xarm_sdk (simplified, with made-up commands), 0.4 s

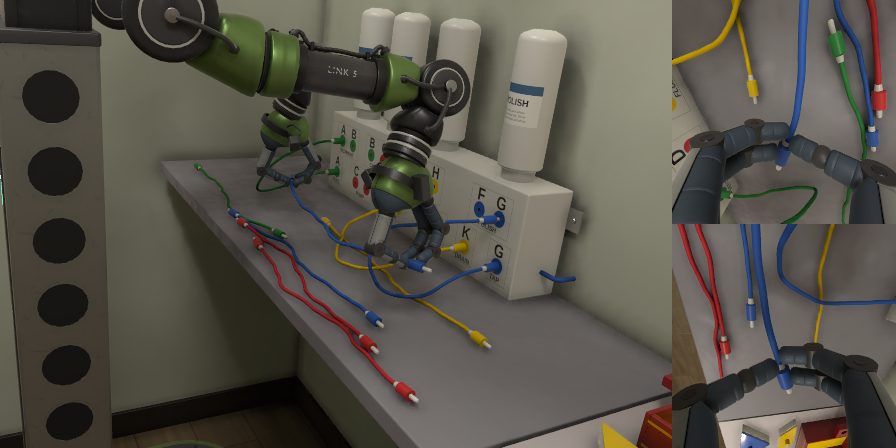R 303 -307 92, 18 -12 -98, 97 18 16, 3, tips 0 -13 128, 12 4 130, -12 11 130. L 324 128 75, 25 6 -97, -93 28 -23, 3, tips 0 13 128, 12 -4 130, -12 -11 130. Base. Camera -187 -974 436, 46 82 -34, 89 -46 9
right.set_servo_cartesian([303.3, -306.8, 92.3, 170.7, 8.7, 98.8])
right.set_gripper_position(23)
right.move_thumb(0.0, -13.1, 128.2)
right.move_index(11.5, 3.6, 130.3)
right.move_middle(-11.5, 11.3, 130.4)
left.set_servo_cartesian([323.7, 128.3, 75.1, -166.7, 7.1, -105.0])
left.set_gripper_position(23)
left.move_thumb(0.0, 12.9, 127.9)
left.move_index(11.5, -3.7, 129.9)
left.move_middle(-11.5, -11.4, 130.2)
base.move(0.0, 0.0, 0.0)

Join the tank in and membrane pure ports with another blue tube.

right.set_servo_cartesian([332.1, -257.7, 137.0, 165.0, 10.8, 114.6])
right.set_gripper_position(0)
right.move_thumb(0.0, -2.9, 121.7)
right.move_index(11.5, -5.0, 124.8)
right.move_middle(-11.5, 2.8, 125.4)
left.set_servo_cartesian([343.2, 157.1, 131.2, -158.8, 8.2, -112.7])
left.set_gripper_position(0)
left.move_thumb(0.0, 8.0, 126.1)
left.move_index(11.5, 0.6, 128.2)
left.move_middle(-11.5, -6.8, 127.9)
base.move(-0.2, 0.0, 0.0)
